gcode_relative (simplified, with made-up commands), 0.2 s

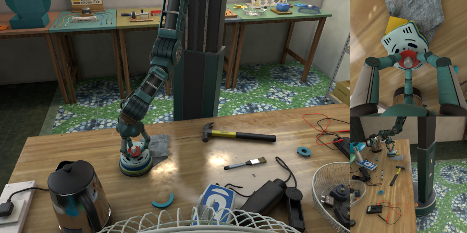R 436 -41 90, -4 0 -100, 51 86 -2, 41, tips 0 -28 152, 26 15 153, -25 15 153. Base. Camera 1024 409 766, -73 -34 -59, -42 91 0

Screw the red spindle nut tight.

G91 G1 X0.0 Y0.0 Z0.0 A0.0 B0.0 C0.0 S24.9
M100 (thumb) 0.0 5.1 -3.2
M100 (index) -8.9 -4.6 -5.0
M100 (middle) 8.3 -4.8 -5.2
